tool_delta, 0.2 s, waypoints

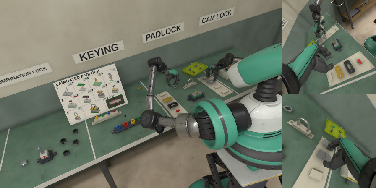R 428 792 1098, 1 100 0, -41 0 91, 44, tips 15 18 124, 24 77 125, 7 77 125, -10 40 65, -22 39 59. L 115 681 915, 0 100 1, -91 1 -41, 19, tips 15 -30 124, 24 -64 126, 6 -64 125, -10 -40 66, -22 -39 59. Camera 1701, -8 62 78, 99 13 0

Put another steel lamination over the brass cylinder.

R500501525500500501502t500498500i500500500m500500500r500500501l500500500 L500500500t500499500m500499500r500500500l500500500
